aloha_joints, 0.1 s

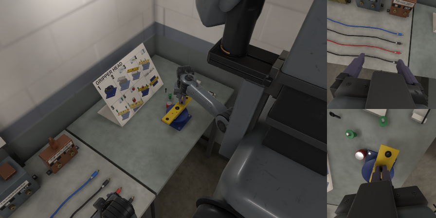R joints 21 9 20 69 23 -92 17, 511 -469 107, 1 0 -100, -88 -48 0, 9. L joints -22 7 -7 136 10 -79 0, 400 237 255, 57 0 -82, 0 -100 0, 94. Torso joints 641. Base. Camera 57 343 1116, 38 -53 -76, -81 -58 0
[-0.385, 0.126, -0.116, 2.382, 0.169, -1.387, 0.001, 1.00, 0.374, 0.154, 0.344, 1.200, 0.403, -1.598, 0.292, 0.09, 0.641, 0.000, 0.000, 0.000]

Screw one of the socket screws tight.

[-0.387, 0.124, -0.114, 2.383, 0.168, -1.387, -0.001, 1.00, 0.400, 0.151, 0.309, 1.167, 0.622, -1.598, 0.560, 0.00, 0.642, 0.000, 0.000, 0.000]
